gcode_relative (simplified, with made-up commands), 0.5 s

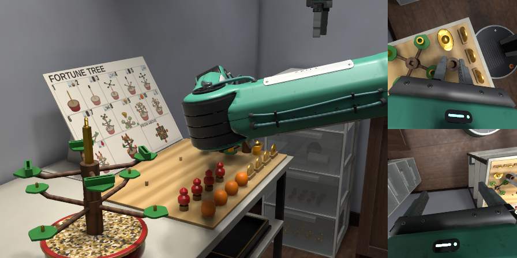R 410 -408 342, 0 0 -100, 0 100 0, 110. L 535 -92 63, -30 -45 -84, -83 55 0, 25. Base. Camera 184 998 431, 41 -87 -28, -91 -42 -1

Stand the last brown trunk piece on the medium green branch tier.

T1 G91 G1 X-0.1 Y0.5 Z0.2
T2 G91 G1 X0.2 Y93.8 Z48.0 A0.0 B0.2 C8.6 S0.0
